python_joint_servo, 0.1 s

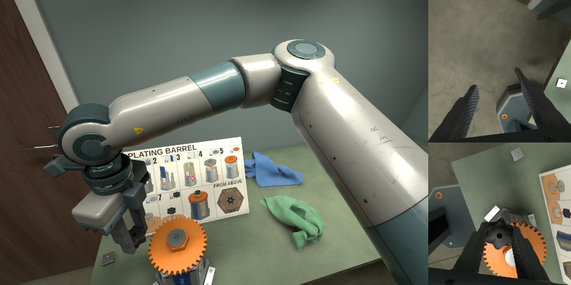R joints 111 -4 -92 110 -71 79 -142, 377 149 238, 0 1 -100, 96 -28 0, 38. L joints 129 88 -107 117 -79 109 -111, 402 540 268, 0 0 -100, 63 -78 0, 70. Torso joints 679. Base. Camera 143 -3 625, 84 -7 -54, -8 -100 0
right.servo_j([1.946, -0.067, -1.611, 1.915, -1.243, 1.378, -2.485])
right.gripper.move(0.038)
left.servo_j([2.253, 1.543, -1.870, 2.037, -1.378, 1.905, -1.936])
left.gripper.move(0.070)
torso.move(0.679)
base.move(0.000, 0.000, 0.000)

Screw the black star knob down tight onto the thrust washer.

right.servo_j([1.990, 0.055, -1.538, 1.950, -1.162, 1.468, -2.610])
right.gripper.move(0.028)
left.servo_j([2.253, 1.544, -1.871, 2.037, -1.379, 1.905, -1.936])
